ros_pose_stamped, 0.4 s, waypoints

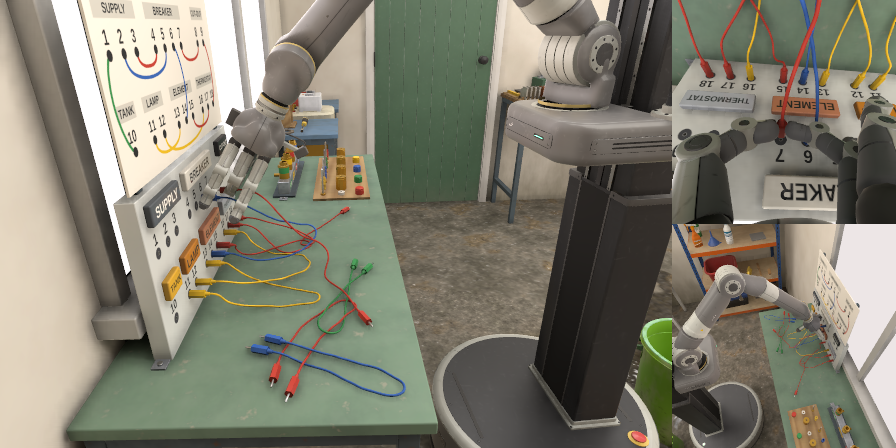R 784 57 178, 52 -3 -85, 5 100 0, 6, tips 0 -18 158, 30 102 174, 0 11 161, -30 91 178. Camera 623 925 479, -5 -91 -41, -100 7 -4
pose: {position: {x: 0.7837, y: 0.0572, z: 0.1777}, orientation: {x: 0.026, y: 0.962, z: -0.007, w: 0.270}}
gripper: {position: 0.0059}
thumb: {thumb_x: 0.0000, thumb_y: -0.0178, thumb_z: 0.1583}
index: {index_x: 0.0303, index_y: 0.1021, index_z: 0.1740}
middle: {middle_x: 0.0000, middle_y: 0.0114, middle_z: 0.1609}
ring: {ring_x: -0.0303, ring_y: 0.0911, ring_z: 0.1776}

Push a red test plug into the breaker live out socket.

pose: {position: {x: 0.7878, y: 0.0564, z: 0.1783}, orientation: {x: 0.012, y: 0.964, z: -0.003, w: 0.265}}
gripper: {position: 0.0000}
thumb: {thumb_x: 0.0000, thumb_y: -0.0078, thumb_z: 0.1515}
index: {index_x: 0.0303, index_y: 0.1069, index_z: 0.1707}
middle: {middle_x: 0.0000, middle_y: -0.0037, middle_z: 0.1518}
ring: {ring_x: -0.0303, ring_y: 0.0934, ring_z: 0.1766}
